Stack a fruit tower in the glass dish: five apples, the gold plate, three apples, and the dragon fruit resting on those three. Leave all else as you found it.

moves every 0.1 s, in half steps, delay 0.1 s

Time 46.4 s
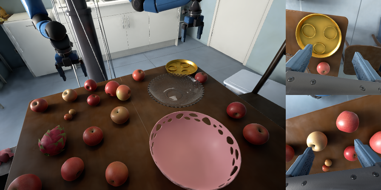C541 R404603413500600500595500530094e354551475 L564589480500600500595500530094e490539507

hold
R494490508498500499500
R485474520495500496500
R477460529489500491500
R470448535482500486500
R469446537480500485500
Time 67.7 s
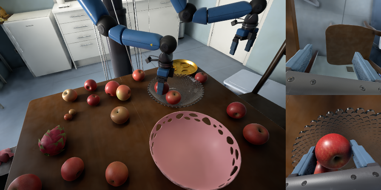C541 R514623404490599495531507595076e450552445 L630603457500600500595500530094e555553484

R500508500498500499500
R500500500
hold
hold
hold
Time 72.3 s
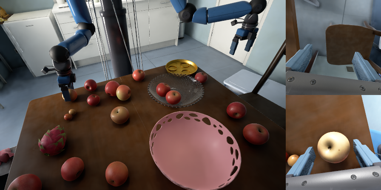C541 R390626405483599497480500598084e408565487 L630603457500600500595500530094e555553484

R498512499500500500495
hold
R499500502500500500495
hold
R500500500500500500495
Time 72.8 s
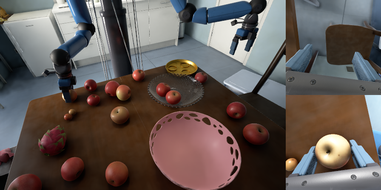C541 R389629405483599497480500598074e408565486 L630603457500600500595500530094e555553484

hold
R502496501500500500495
R504474500
R511448500497498501505
R529426504496492500500
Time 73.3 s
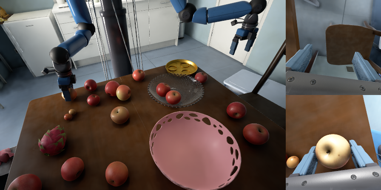C541 R390625405483598496480500598072e408565486 L630603456500600500595500530094e555553484

R541420506494486500500
R529450504
R511484500
hold
hold
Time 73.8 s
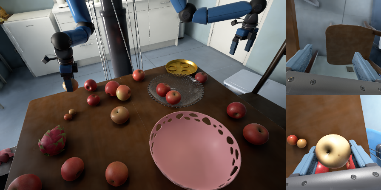C541 R397612406483598492474503596072e406565490 L630603457500600500595500530094e555553484

R500498500498500499500
R499498502
R517498505500498500500
R551496508
R576494515501492498500
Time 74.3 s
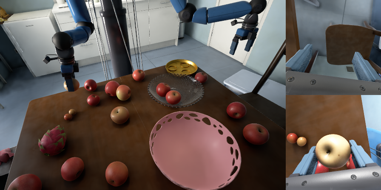C541 R400612406484598491473504596072e406564490 L630603457500600500595500530094e555553484

R592494524503482497500
R597494537504476495500
R594494549505472493500
R589492557507470494500
R586492563507470494500
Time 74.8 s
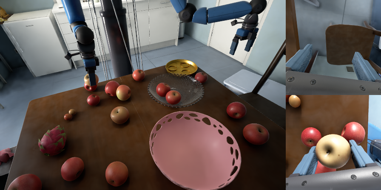C541 R425611415488599491454502589072e396564491 L630603457500600500595500530094e555553484

R587492561507470494500
R591492552506468496500
R598490535508468497500
R604492516508470497500
R606492501508470497500
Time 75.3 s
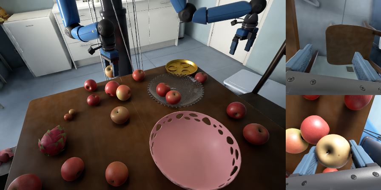C541 R450608428493600494431499572072e391565481 L630603457500600500595500530094e555553484

R607492493508468497500
R606492491508468497500
R604494490508470497500
R605494488507470499500
R604494490507470499500
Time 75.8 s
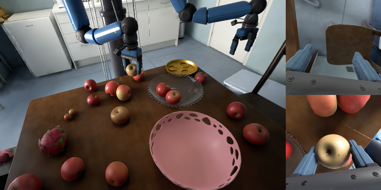C541 R480607426495600500413496548072e412567466 L630603457500600500595500530094e555553484

R603496492507470499500
R603500492507470499500
R601506493504470500500
R600514495504468500500
R594528494506470500500
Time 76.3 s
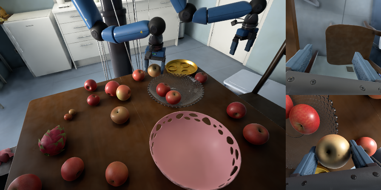C541 R509608424494600505402493520072e437560455 L630603457500600500595500530094e555553484

R582546491506474500500
R563556490504480500500
R536558491501488498500
R516550494499494497500
R502534494
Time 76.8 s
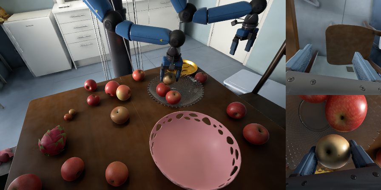C541 R526622422492599507400492500072e458548448 L630603456500600500595500530094e555553484

R500518496500500500500
R499508497
hold
hold
hold
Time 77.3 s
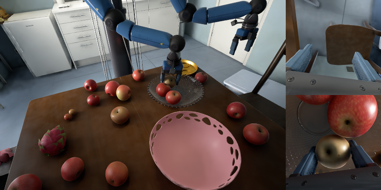C541 R526626421492599507400492500072e460546446 L630603457500600500595500530094e555553484

R500500500500500500522
hold
R500498500
hold
hold
hold
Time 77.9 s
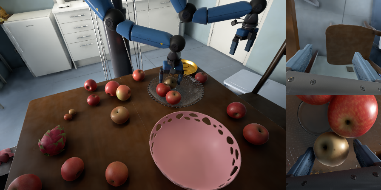C541 R526626421492599507400492500094e460546446 L630603457500600500595500530094e555553484

R497486501 L486500498
R496460500500502500500 L458502497
R486438496503510499500 L428504496
R471430492504522500500 L407506493500502500500
R455436488504530500500 L395506492500504500500
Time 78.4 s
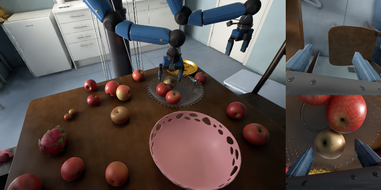C541 R525618420493599508400492503094e456549447 L621603456500600500595500530094e548557485

R445450486505534498500 L390508493500506500500
R442464484507534499500 L393508492
R440476483507534499500 L393508492499504502500
R439482481505536498500 L393510492499506502500
R438488482506536496500 L395508492499506502500
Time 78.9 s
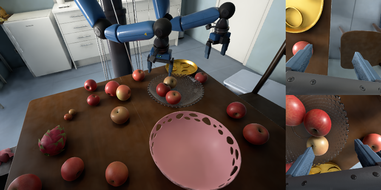C541 R511605416498599515406493533094e443557448 L591605454501600500597499526094e524565493

R436492482506534496500 L392508493500506500500
R436494482503534497500 L393508492500506500500
R437496480503534497500 L393508492501504503500
R437498480504534495500 L393508492501504503500
R437496480504536495500 L393510492499506502500
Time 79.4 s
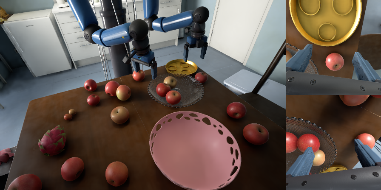C541 R493603411508598518422495563094e428562451 L561608452501600500598499521094e505567505

R437496480504536495500 L393508492499506502500
R438496478502534494500 L393508492499504502500
R438496478502534494500 L393510492499504502500
R438498478502534496500 L393510492499506502500
R440498479502534496500 L394508490499506502500
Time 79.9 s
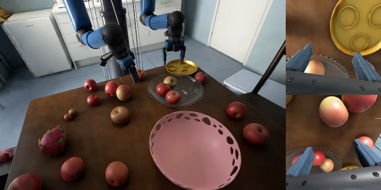C541 R475602405520597517448496585094e416566456 L531610450500600500599499516094e500564522

R438496478500534494500 L394508490499504502500
R438496478500534494500 L392510489499504502500
R438496478500534496500 L392510489499506502500
R437496475500536496500 L392508489
R436498477500536496500 L400508490499502502500
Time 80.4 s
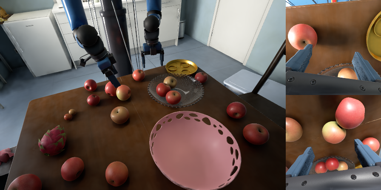C541 R458601399530595509479498598094e409567464 L502612447501600500599499511094e513563526

R437498475498534495500 L417506491
R437496475498534495500 L442504493501502503500
R436496477498534495500 L472502495
R438496478498534495500
R437496475498534495500
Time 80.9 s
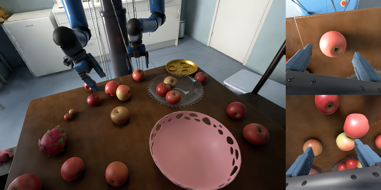C541 R439600392536593497512499599094e406567470 L483614446500600500600499509094e517565517

R432496476498534495500
R427496473497534497500
R425496472497528497500
R428496474498518499500
R445498481498510499500
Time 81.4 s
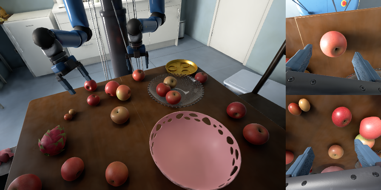C541 R420599385538591483543499590094e407567472 L483614446500600500600500509094e517565517

R475500492
R494498498
hold
hold
R502500501
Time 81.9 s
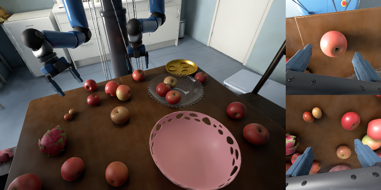C541 R412598383538590480547500589094e406567469 L483614446500600500600500509094e517565517

hold
R502500501
hold
hold
L499524502500500500496
L501548503
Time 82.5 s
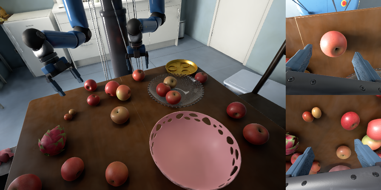C541 R413598383538590480547500589094e407567470 L483614446500600500600500509094e517565517

L501554503
L501550503500500500496
L501540503
L499526502500500500496
L499514502
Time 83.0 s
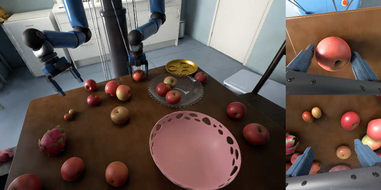C541 R413598383538590480546500589094e407567470 L483628446500600501600500509082e517565518

L500504500498500499496
hold
L500498500500500500496
hold
L500498500500500500495
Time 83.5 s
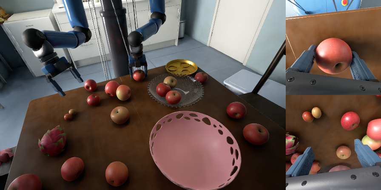C541 R413598383538590480546500589094e407567470 L483629446500600500600500509077e518565518

hold
L500482500500500500505
L503458499500502500500
L515440489501506498500
L532434475500512494500
L530452476500510494500
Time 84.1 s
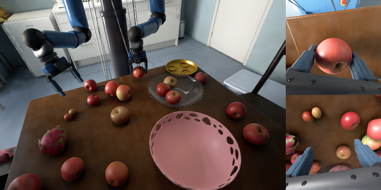C541 R413598383538590480546500589094e407567470 L484621445501600500600499507076e517565518

L514480488
hold
hold
L509476493500502500500
L524454480501506498500
